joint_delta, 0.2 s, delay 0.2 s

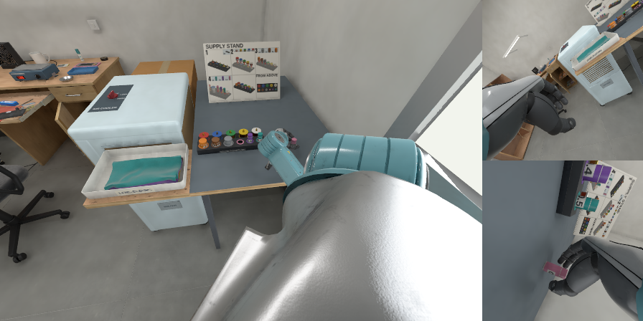R joints -8 19 38 111 -32 -74 -9, 223 -677 36, -56 -65 -52, 75 -66 0, 40, tips 15 19 124, 22 74 125, 4 74 125. L joints 83 82 -89 140 48 -38 40, 418 218 147, 20 -14 -97, -80 55 -25, 32, tips 15 -23 124, 21 -70 125, 4 -70 125. Torso joints 307. Base. Head -59 46. Camera 110 -69 524, 36 -60 -72, -86 -51 0

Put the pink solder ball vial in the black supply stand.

R508508595535689470459501t500500500i500500500m500500500 L500500500500500500500499t500501500i499499500m500500500 B500500500 E500500
